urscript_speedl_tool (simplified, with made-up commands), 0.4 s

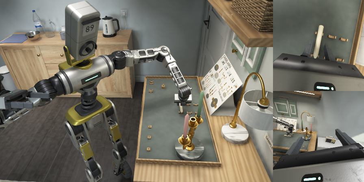R -401 462 619, 100 7 -7, -4 -36 -93, 110. L 260 919 1112, 5 87 49, 100 0 -10, 38. Base. Camera 983, -3 58 81, 100 6 0

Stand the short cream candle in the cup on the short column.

right: speedl(in_tool([0.000, 0.000, 0.000, 0.00, 0.00, 0.00]), a=5)
right: rq_move(0)
left: speedl(in_tool([0.000, 0.000, 0.089, -0.02, 0.01, -0.01]), a=5)
left: rq_move(168)
set_base([0.000, 0.000, 0.000])
